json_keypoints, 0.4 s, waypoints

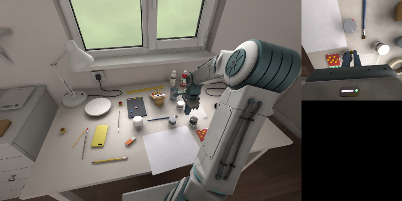R 482 -174 850, 0 0 -100, 100 0 0, 10. Base. Head -11 42. Camera 5 134 1421, 72 -14 -67, -20 -98 0
{"arm": {"points": [481.5, -174.2, 969.8, 466.8, -173.9, 849.7, 496.3, -174.0, 849.8]}, "base": [0.0, 0.0, 0.000], "head": [-0.197, 0.740]}

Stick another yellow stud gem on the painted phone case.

{"arm": {"points": [398.9, -256.0, 934.1, 386.4, -256.0, 814.2, 411.3, -256.0, 814.1]}}
